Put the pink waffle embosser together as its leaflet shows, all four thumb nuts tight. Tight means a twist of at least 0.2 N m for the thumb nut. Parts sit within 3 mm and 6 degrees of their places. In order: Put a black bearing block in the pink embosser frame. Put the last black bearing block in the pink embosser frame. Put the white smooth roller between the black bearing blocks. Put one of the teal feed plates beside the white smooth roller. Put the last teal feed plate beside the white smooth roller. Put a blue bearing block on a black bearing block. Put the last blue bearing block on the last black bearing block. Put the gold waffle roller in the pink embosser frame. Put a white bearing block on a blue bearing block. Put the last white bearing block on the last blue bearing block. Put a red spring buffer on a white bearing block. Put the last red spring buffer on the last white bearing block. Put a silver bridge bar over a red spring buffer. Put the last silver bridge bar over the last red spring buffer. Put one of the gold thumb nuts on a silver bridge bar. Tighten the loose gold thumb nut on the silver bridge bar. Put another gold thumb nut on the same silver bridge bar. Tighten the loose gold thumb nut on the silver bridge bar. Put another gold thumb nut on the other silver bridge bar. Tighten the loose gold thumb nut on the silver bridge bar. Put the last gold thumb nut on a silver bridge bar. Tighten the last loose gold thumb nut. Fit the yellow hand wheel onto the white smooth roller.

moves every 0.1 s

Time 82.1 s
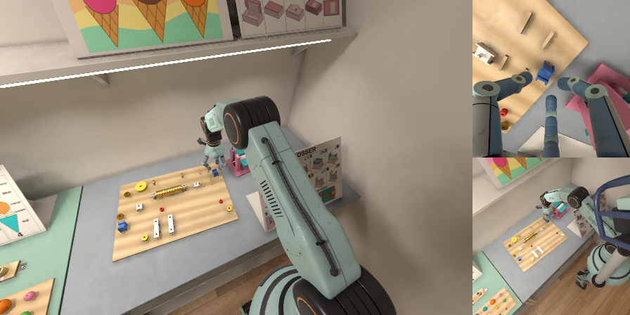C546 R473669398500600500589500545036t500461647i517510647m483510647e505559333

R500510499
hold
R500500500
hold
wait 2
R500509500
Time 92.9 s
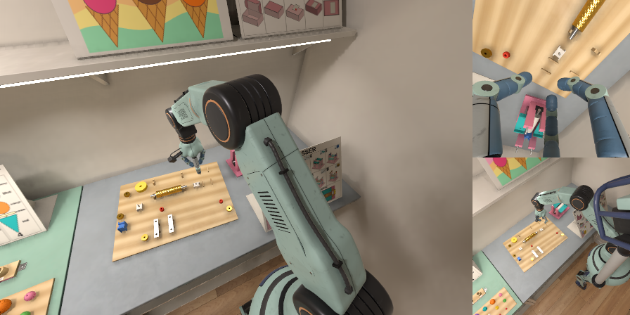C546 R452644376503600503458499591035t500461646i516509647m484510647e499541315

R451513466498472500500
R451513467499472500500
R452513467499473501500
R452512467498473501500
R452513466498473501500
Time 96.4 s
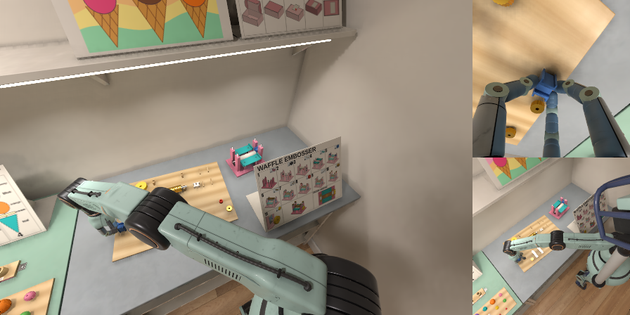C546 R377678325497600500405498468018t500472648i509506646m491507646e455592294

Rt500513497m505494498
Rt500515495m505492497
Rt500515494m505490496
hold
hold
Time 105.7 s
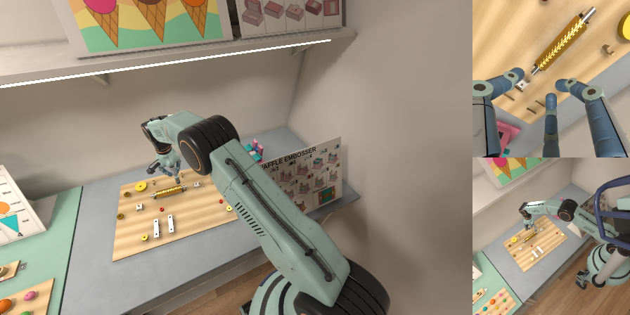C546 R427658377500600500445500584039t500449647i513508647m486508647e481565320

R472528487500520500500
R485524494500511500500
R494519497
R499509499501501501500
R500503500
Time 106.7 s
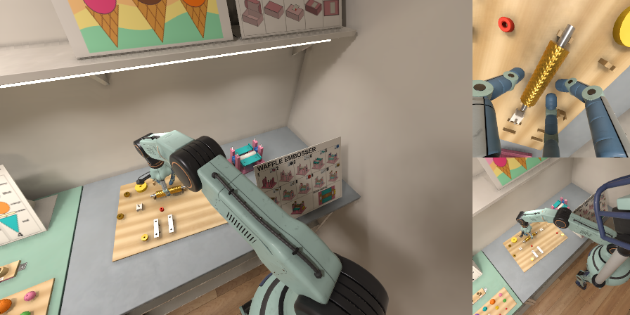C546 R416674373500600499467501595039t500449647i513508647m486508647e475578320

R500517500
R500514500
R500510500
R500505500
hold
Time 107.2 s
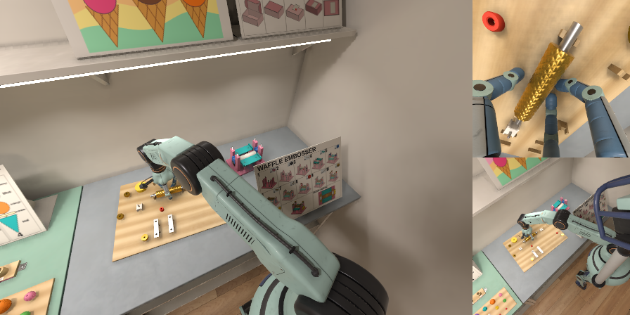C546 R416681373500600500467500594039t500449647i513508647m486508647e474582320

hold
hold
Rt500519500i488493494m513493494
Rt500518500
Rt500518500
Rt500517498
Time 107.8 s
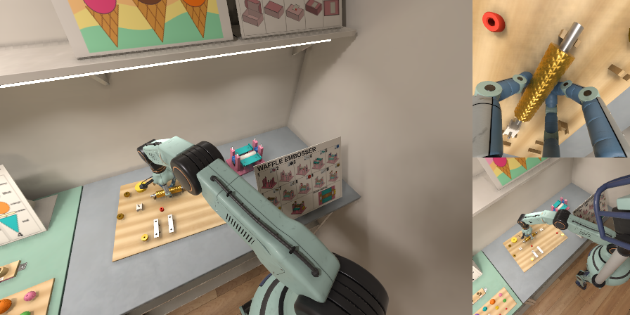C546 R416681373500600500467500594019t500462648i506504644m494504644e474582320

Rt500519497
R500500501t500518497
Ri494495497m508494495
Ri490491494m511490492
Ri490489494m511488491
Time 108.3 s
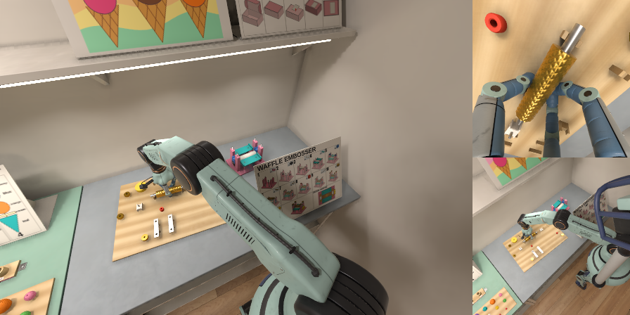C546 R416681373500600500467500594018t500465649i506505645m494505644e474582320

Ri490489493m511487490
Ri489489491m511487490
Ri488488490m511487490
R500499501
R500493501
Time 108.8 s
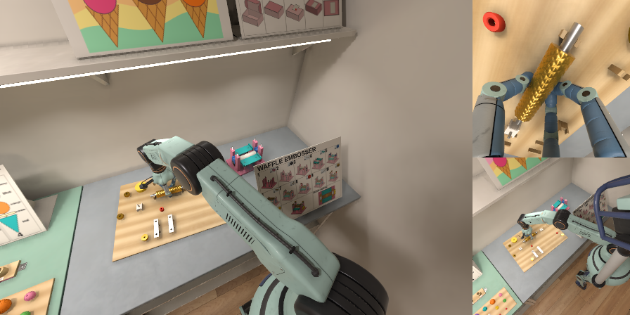C546 R416681373500600500467500594017t500464650i506503644m494503644e475582320

R500485501
R500474500
R500466500
R500471499
R500481499
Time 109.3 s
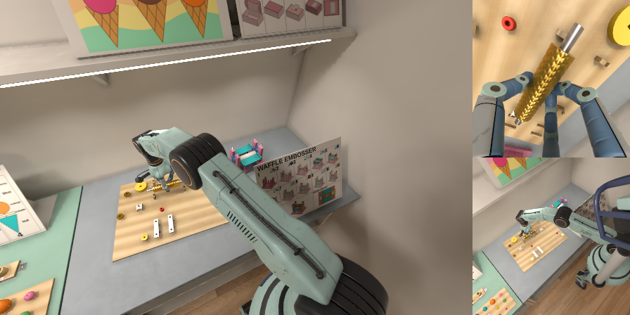C546 R416669373500600500467500594017t500463650i505503644m494503644e476574319

R500491499
R500496500
hold
hold
R513491507499499500500
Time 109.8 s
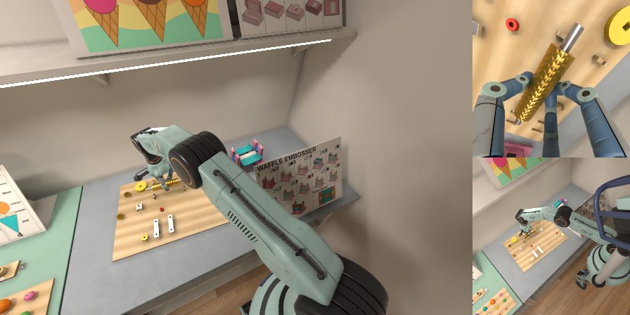C546 R417667373500600500467500594017t500463650i505503644m494503644e476573319

R525484514
R536477519500498500500
R542475522
R543474523499498500500
R542475523499497500500
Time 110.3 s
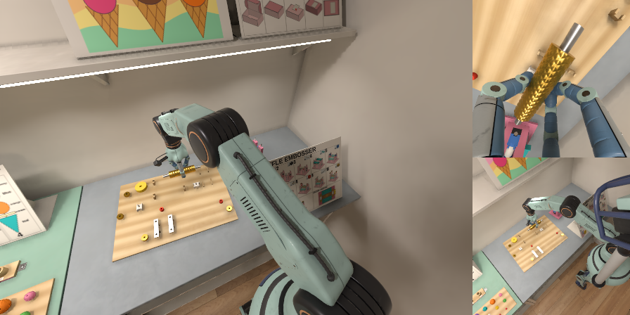C546 R435657383499600500464500593017t500463650i505503644m494503644e488561323

R543475523
R544475523500498499500
R544476524500497499500
R545478524
R546481524499498500500
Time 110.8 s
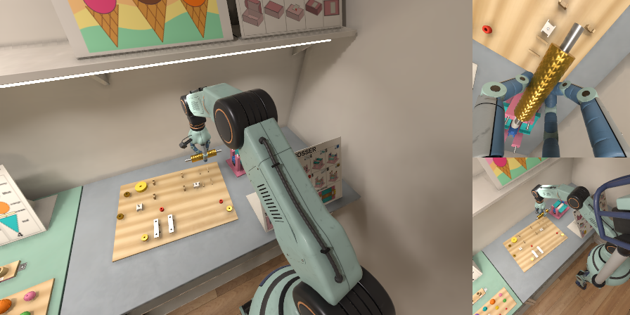C546 R462644397499600500459500591017t500463650i505503644m494503644e501552326

R546485525499497500500
R547488526500497499500
R547491525500498499500
R547494525500498500500
R548496525500497500500
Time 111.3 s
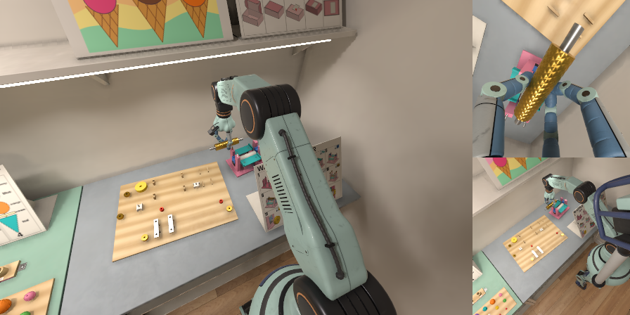C546 R488639411499600500454500589017t500463650i505503644m494503644e514551332

R548497526500497499500
R546500525500498499500
R539509520500498499500
R530517515500498500500
R517523509
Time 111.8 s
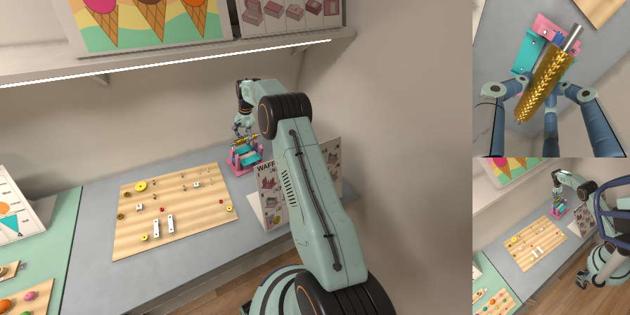C546 R508645422499600499450500587017t500463650i505503644m494503644e524559339

R507526504
R502526501
R500525499
R500521499
R500515499
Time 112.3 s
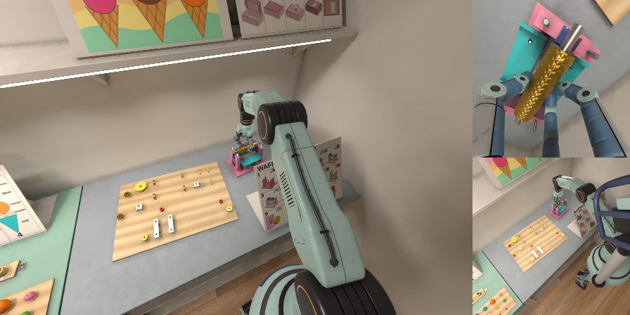C546 R510658422499600499451500587017t500463650i505503644m494503644e525566343

R500507499
R500501499
hold
hold
R500502500
R500505499
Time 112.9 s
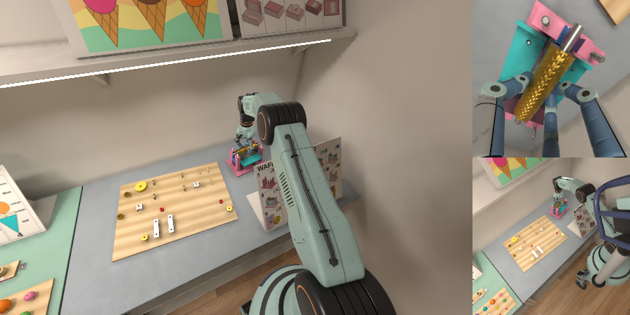C546 R510660422499600500451500587017t500463650i505503644m494503644e525567343

R500506499
R500504500
hold
R500499499
R500498499499499499500
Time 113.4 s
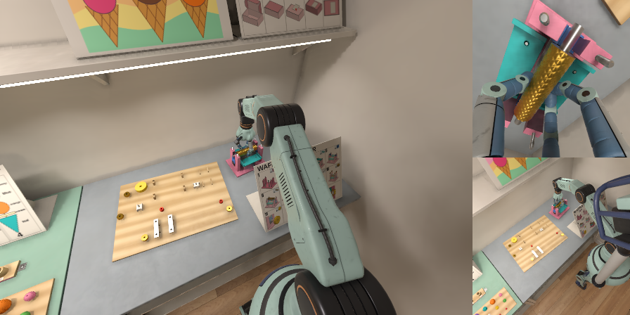C546 R509664422499600500451500587017t500463650i505503644m494503644e525568344

hold
R500498500500500500500
hold
hold
R500503499
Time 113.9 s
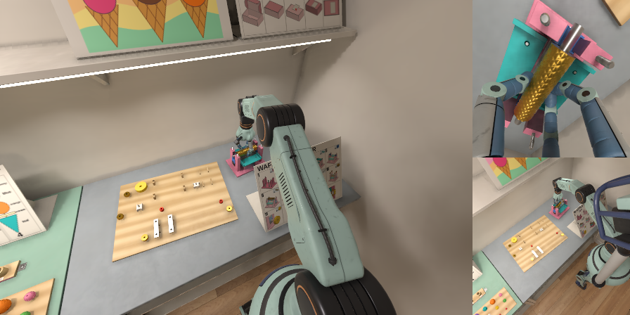C546 R509664422499600500450500587017t500463650i505503644m494503644e524569344

R500507499
R500505499
R500500500
hold
hold
Rt500496499i509505501m491505501
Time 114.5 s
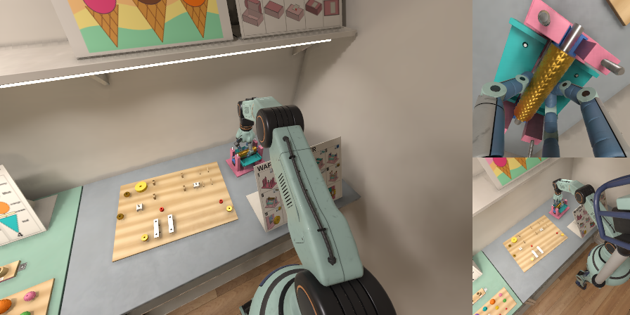C546 R509666422499600499450500587017t500463650i505503644m494503644e524570344

Rt500480499i507504500m493504500
Rt500478499
Rt500478498i509505501m491505501
R500503500t500494498i504502502m497502502
Rt500505498i501501502m499501502
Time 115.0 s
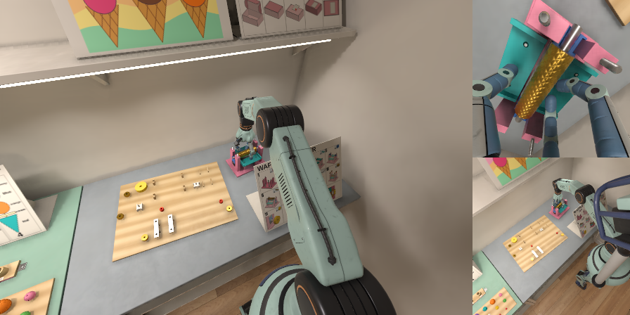C546 R509666422499600499450500587047t500439648i514508645m485508644e524570344

Rt500509499m502499502
Rt500507499i498499501m503499501
hold
Rt500502500
hold
Rt500501500
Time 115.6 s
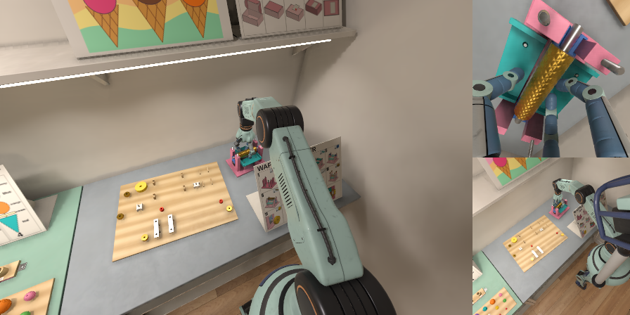C546 R509666422499600499450500587039t500449647i514508647m487507647e524570344

R500497500
R500484500
R500471500
R500462500
R500461500
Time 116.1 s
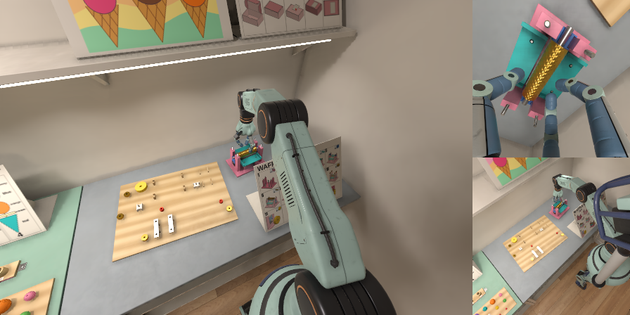C546 R509653422499600500450500587038t500449647i513508647m487507647e525565342

R500467500
R500478500
R500489501
hold
hold
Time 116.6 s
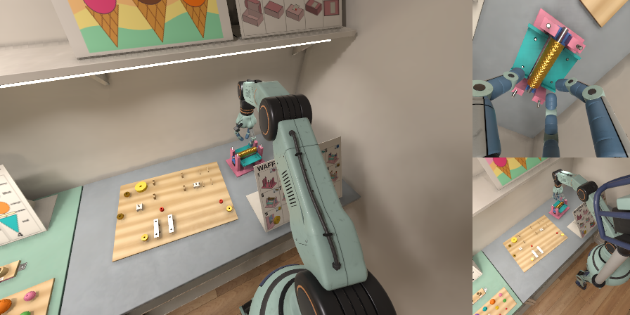C546 R509645422499600499450500587038t500449647i513508647m487507647e525560341

Rt500511500i503502500m497502500
hold
Rm497502500
hold
hold
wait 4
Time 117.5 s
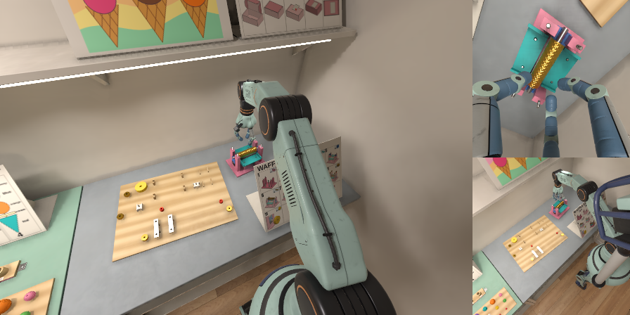C546 R509645422499600499450500587036t500460647i516510647m484509647e525561341

R491489494500501500500
R480480486500502500500
R465483477500504500500
R453494469500506500500
R448500466500507500500
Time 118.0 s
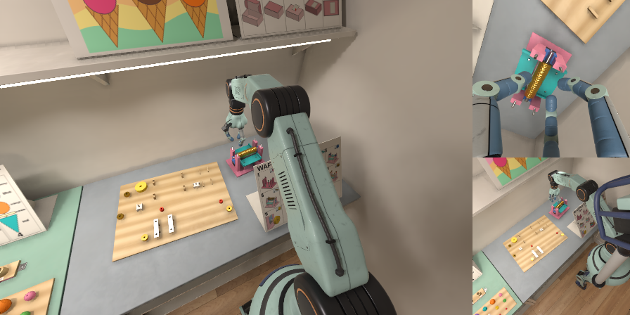C546 R498639415499600500454500589036t500460647i516510647m483509647e519552334

R447502465500506500500
R447506465500506500500
R448511466500506500500
R450520467500506500500
R453527469500506500500
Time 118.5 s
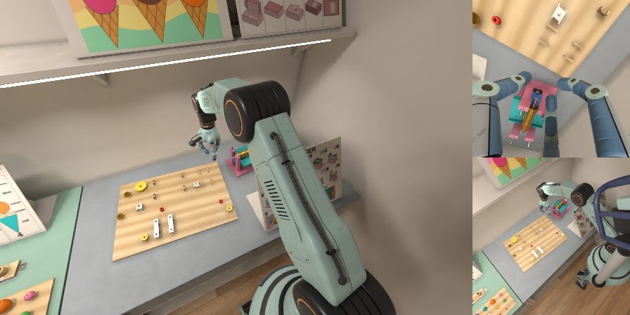C546 R467645395500600500466500594036t500460647i516510647m484509647e505548325

R458535472499505501500
R462540474499504501500
R470541480500504500500
R478539485
R488531491500501501500
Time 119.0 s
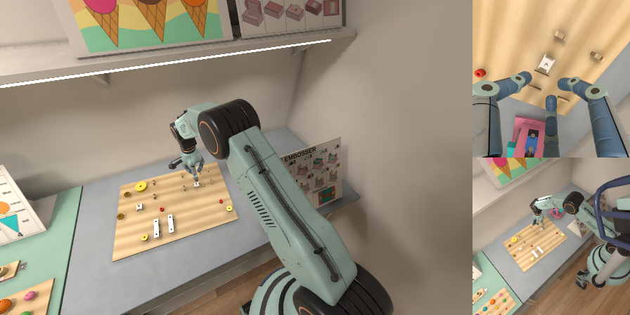C546 R449663383501600500474501596036t500460647i516510647m484509647e492557324

R496521497
R499511499
R500503500
hold
hold
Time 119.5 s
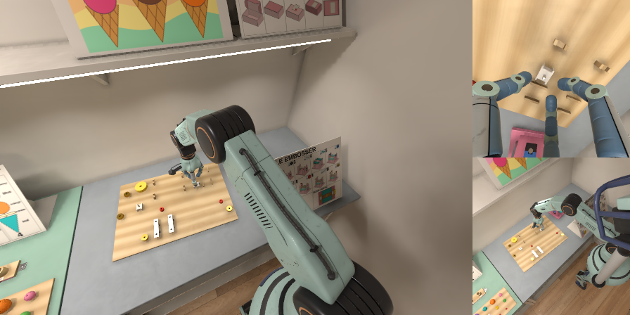C546 R447671382500600500474500597036t500460647i516510647m484509647e491560325

R501507501
R501514501
R501518500
R501516500
R501513500
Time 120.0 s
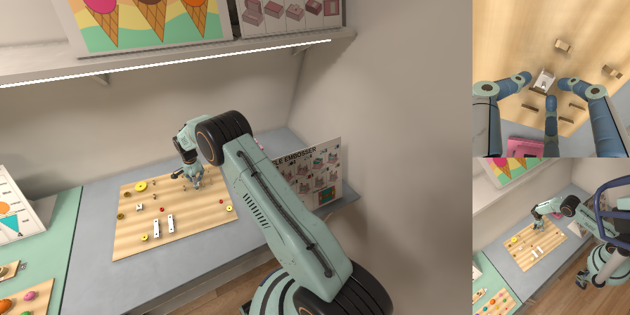C546 R448679382500600500474500597036t500460647i516510647m484509647e490564327

R500509501
R500505500
hold
hold
hold
Rt500509500i496497500m504498500
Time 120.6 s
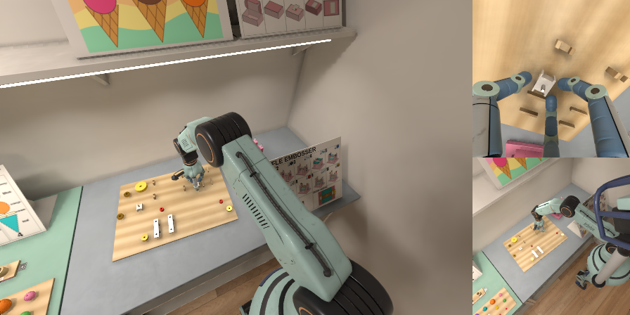C546 R448680382500600500474500597036t500460647i516510647m484509647e490566327

hold
Rt500509500i495497500m505497500
Rt500509500i494497499m505497499
Ri494497499m506497499
Rt500509499i493496498m506496498
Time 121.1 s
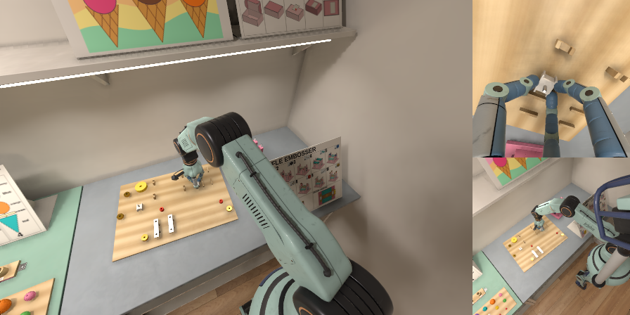C546 R448680382500600500474500597020t500471647i510507647m489507647e490566327

Rt500511498i494495497m506495498
Rt500512497m505494498
Rt500514495i498495498m503494498
Rt500515494i500495499m502494498
Rt500514494m501494498
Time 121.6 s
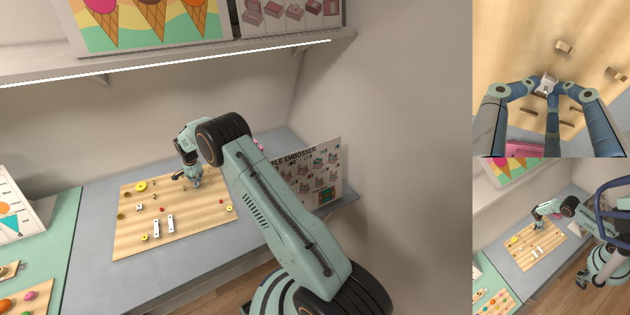C546 R448680382500600500474500597016t500474647i508508647m492508647e490566327

hold
R500499500
R500493500
R500485500
R499476500
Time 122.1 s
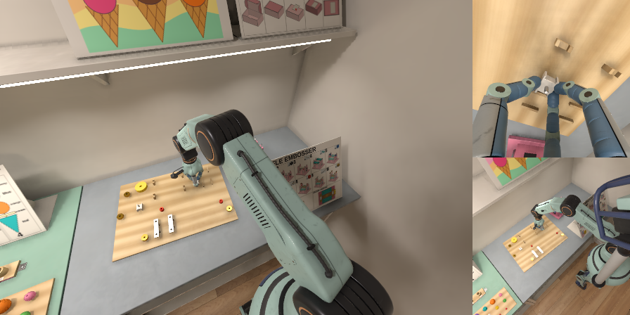C546 R448677382500600500474500597017t500475647i508509647m492509647e490564327

R499471501
R500476500
R501484500
R500491500
hold
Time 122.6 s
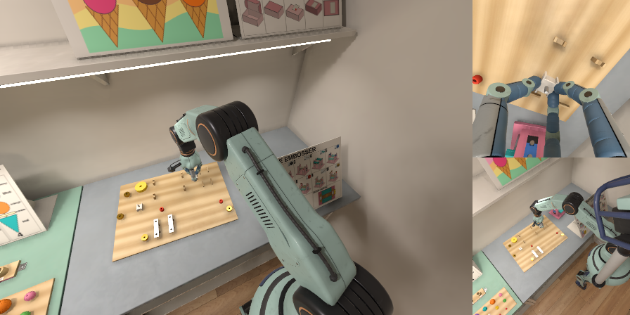C546 R448666382500600500474500597017t500475647i508509647m492509647e492558324

hold
hold
R508490505500506500500
R517478510501512500500
R525466515501518500500
R530460518500523500500
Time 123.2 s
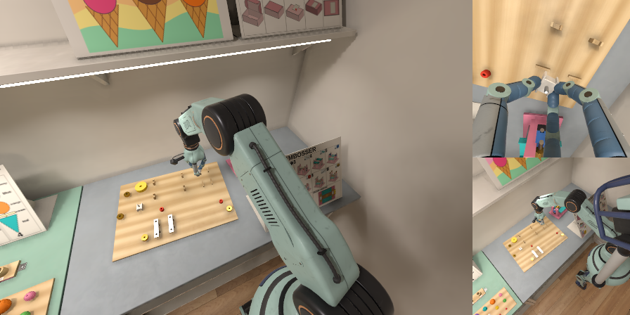C546 R454658386500600501490499599017t500475647i508509647m492509647e497552324

R535459521500527500500
R539463523500530499500
R543470525500532499500
R546476527500534500500
R547486527500535500500
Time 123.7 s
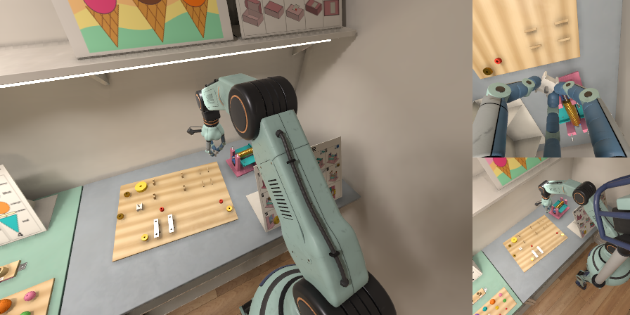C546 R476640398500600501546499589017t500475647i508509647m492509647e510545326

R546495527500535499500
R544505526500533499500
R538514522501528499500
R525522515501519500500
R512526507501510500500
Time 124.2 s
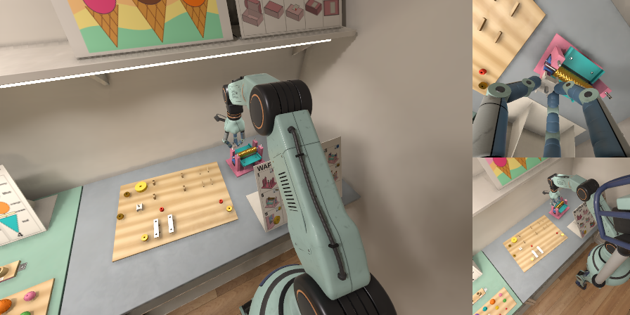C546 R497644410501600500585499552017t500475647i508509647m492509647e519550333

R504523502
R501517500
R500509500
hold
hold
